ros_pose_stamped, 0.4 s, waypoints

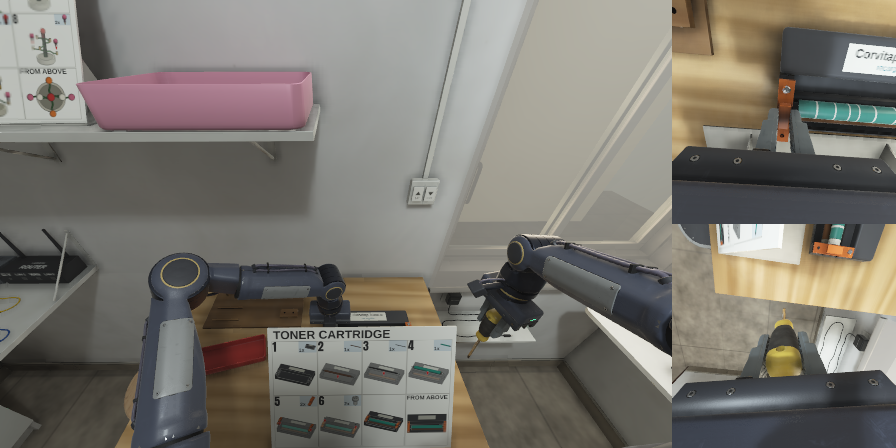R 374 -360 246, 0 0 -100, 98 22 0, 32. L 460 14 73, 0 0 -100, 1 -100 0, 13. Base. Camera 61 -1 765, 81 0 -59, 0 -100 0
right_pose: {position: {x: 0.3736, y: -0.3595, z: 0.2459}, orientation: {x: 0.626, y: 0.780, z: 0.000, w: 0.000}}
right_gripper: {position: 0.0321}
left_pose: {position: {x: 0.4600, y: 0.0136, z: 0.0728}, orientation: {x: 1.000, y: 0.003, z: 0.000, w: 0.000}}
left_gripper: {position: 0.0129}
base: {forward: 0.0000, left: 0.0000, turn_left: 0.000}

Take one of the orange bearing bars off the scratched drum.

right_pose: {position: {x: 0.3736, y: -0.3595, z: 0.2462}, orientation: {x: 0.625, y: 0.781, z: 0.000, w: 0.001}}
right_gripper: {position: 0.0000}
left_pose: {position: {x: 0.4606, y: 0.0135, z: 0.0826}, orientation: {x: 1.000, y: 0.003, z: 0.000, w: 0.001}}
left_gripper: {position: 0.0076}
